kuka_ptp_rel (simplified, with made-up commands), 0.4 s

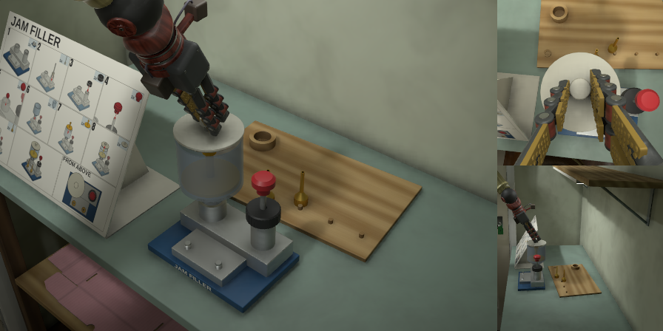R joints 2 3 58 80 48 17 111, 687 44 260, 46 21 -86, 41 -91 0, 26. Torso joints 404. Camera 282 -686 810, 44 66 -62, 83 -55 0

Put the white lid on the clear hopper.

PTP_REL {A1 -0.20, A2 0.87, A3 0.92, A4 -1.11, A5 0.87, A6 -0.60, A7 -0.93}
GRIP(19.0)
